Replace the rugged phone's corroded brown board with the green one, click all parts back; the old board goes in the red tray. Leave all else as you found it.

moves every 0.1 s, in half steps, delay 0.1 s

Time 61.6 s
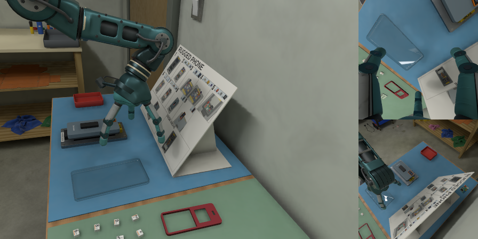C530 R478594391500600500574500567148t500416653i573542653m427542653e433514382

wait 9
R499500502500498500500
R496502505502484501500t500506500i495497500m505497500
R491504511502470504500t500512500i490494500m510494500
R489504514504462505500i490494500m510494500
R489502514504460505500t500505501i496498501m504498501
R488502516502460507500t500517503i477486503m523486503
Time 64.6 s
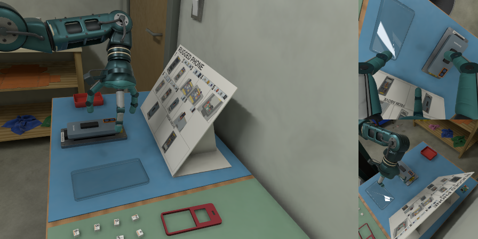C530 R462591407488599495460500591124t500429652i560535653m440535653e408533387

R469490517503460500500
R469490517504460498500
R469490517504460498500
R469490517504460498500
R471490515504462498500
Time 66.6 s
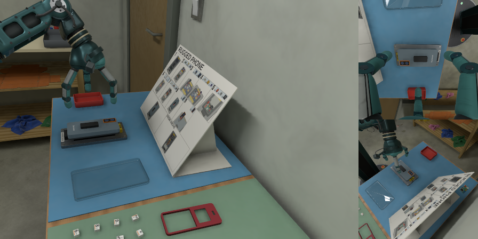C530 R442585419500600500401500512124t500429652i560535653m440535653e383546374

R502558504
R502570504
R500570503
R499564502501502498500
R500548500
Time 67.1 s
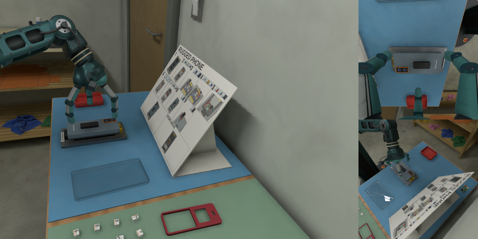C530 R442601420500600500401500512124t500429652i560535653m440535653e381546373

R500534500
R502518501
hold
R500500500
hold
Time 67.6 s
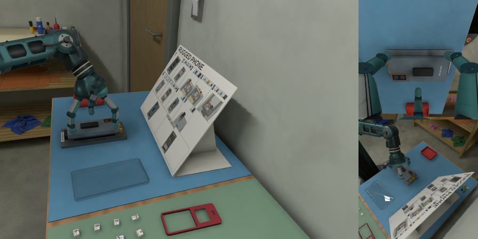C530 R442607420501600500401500513124t500429652i560535653m440535653e381546373

R498502499
R500518500
R500532500499500502500
R502532501
R502522501
R500512500
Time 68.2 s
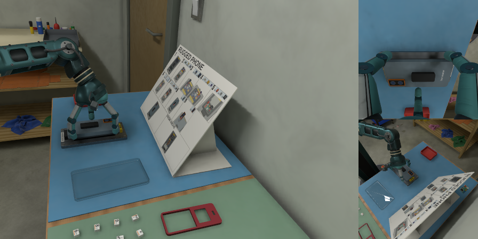C530 R442613420500600500401500513124t500429652i560535653m440535653e382546373

R500506500
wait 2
R500500500
hold
Rt500505501i499499500m501499500
Rt500511501i494496500m506496500
Rt500513500i491495500m509495500
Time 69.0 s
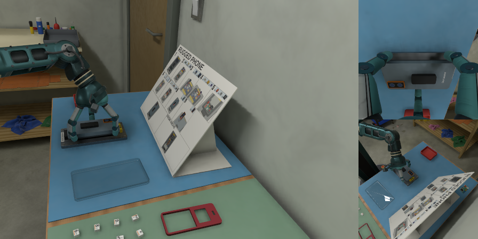C530 R442614420500600500401500513121t500432653i560535653m440535653e382546374

Ri490495500m510495500
Ri490494500m499501500
Rt500503500i490494500
Rt500503500i490494500
Rt500506500i490494500
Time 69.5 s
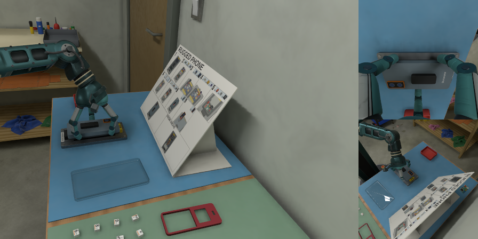C530 R442614420500600500401500513100t500444653i545526653m442533653e382546374

Rt500507500i490494500
Rt500507500i490494500
Rt500508500i490494499
Rt500499500i489494499
Rt500500499i498499499m502499500
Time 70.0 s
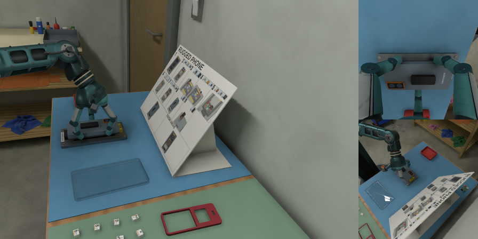C530 R442614420500600499401500513092t500452653i541523653m441534652e382546373

Rt500510498i486492496m516491501
Rt500522496i474485491m530483499
Rt500528493i464479485m539477495
Rt500524493m539477495
Rt500524492i466481485m543475492
Rt500523493i467482486m542476493
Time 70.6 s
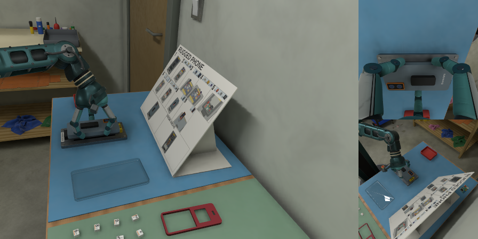C530 R443614419500600499401500513083t500459651i536521652m442534652e382546373

Ri467482486
Ri467483487m542477494
Rt500521494i468484487m542477494
Ri468484487m542477494
Ri468485487m543477494
Ri468485487m543477494
Ri467486487m543477494
R498496509i467486487m543477494
R498494509i467487487m543477494
R498490509i467487487m543477494
R500486510i466488487m543478494
R500484510i466488487m543478494
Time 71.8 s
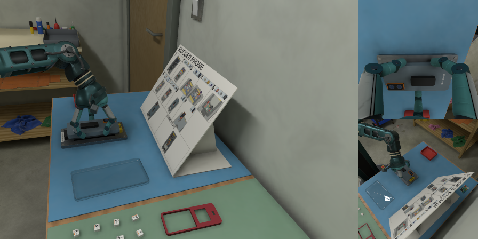C530 R443614419499600499401500513081t500462651i534519652m441534652e382546373

R498484509503498500500i467489487m543478494
R498486506i468491487m544477494
R498486506t499517494i468491487m544477494
R500486507i468492487m544477494
R499488502t499513496i469493488m545477495
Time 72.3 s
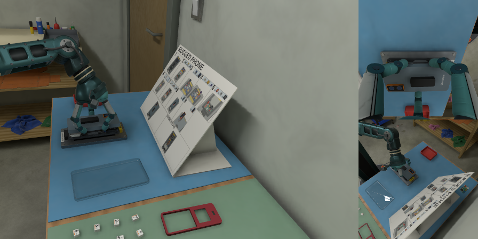C530 R442611420500600500401500513077t500466650i531518651m439535651e382546373

R500484500t499513496i469494488m545477494
R500482497t499512496i469494488m545477494
R500482497t499512496i469495488m545478494
R500482500t499512496i469495488m545478494
R500486500t499512496i468496488m545478494
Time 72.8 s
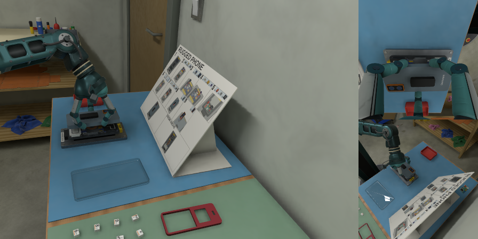C530 R442606420500600500401500513077t500466650i531518651m439535651e381546373

Rt499511496i468496488m545478494
Rt499511497i468497489m545478495
Rt499511497i468497489m545478495
R499500504t499509498i471498491m542480496
R496502522t499506498i477499493m537484497
R492504544t499504499i480500495m534486499
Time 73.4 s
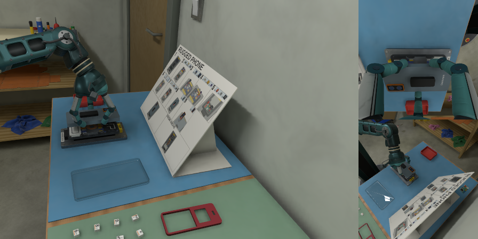C530 R442605420500600500401500513078t500465651i531518651m439535652e382546373

R486506570500502500500t499502499i482501495m531488499
R483510588t499501500i483501496m529489500
R482518592499502502500t499501500i484501497m528490500
R483528588t499501500i485501497m527491500
R485540572t499500500i486501498m526492501
